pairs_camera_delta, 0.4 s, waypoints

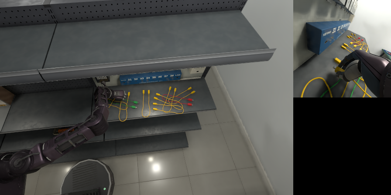R -184 -20 1068, 3 18 98, 99 -10 -1, 9, tips 13 29 104, 18 51 105, 3 50 105, -11 45 102, -23 46 92. Base. Camera 2001, -1 -50 -87

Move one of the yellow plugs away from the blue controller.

position x=-22 y=+67 z=-38 rotation rx=+1.4 ry=-13.2 rz=-19.6 grip=-9 thumb thumb_x=+1 thumb_y=+17 thumb_z=-6 index index_x=-1 index_y=-10 index_z=-3 middle middle_x=+0 middle_y=-6 middle_z=-2 ring ring_x=+1 ring_y=-2 ring_z=-1 little little_x=+0 little_y=+0 little_z=+0 | base forward=+0 left=+0 turn_left=+0.0
